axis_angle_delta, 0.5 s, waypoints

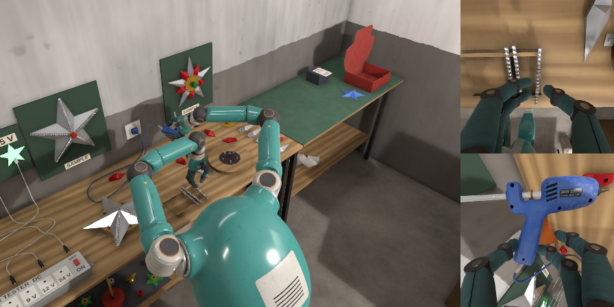R 709 -224 174, 69 27 -67, -72 30 -62, 40, tips 0 -38 146, 12 35 147, -12 3 147. L 440 -172 74, 1 0 -100, -6 -100 0, 18, tips 0 18 145, 12 -17 146, -12 -17 146. Base. Camera -544 591 1223, 56 -55 -62, -69 -73 2

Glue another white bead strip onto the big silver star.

right position: 0.0 0.0 0.0; rotation: -0.82 -0.44 0.36 0.1; gripper: 2.5; thumb: 0.0 1.7 -0.3; index: 0.0 -0.9 -0.1; middle: 0.0 -2.0 -1.1
left position: -0.1 -0.4 -0.8; rotation: 0.98 0.17 -0.05 0.5; gripper: 1.8; thumb: 0.0 0.0 0.0; index: 0.0 0.0 0.0; middle: 0.0 0.0 0.0
base: 0.0 0.0 0.0
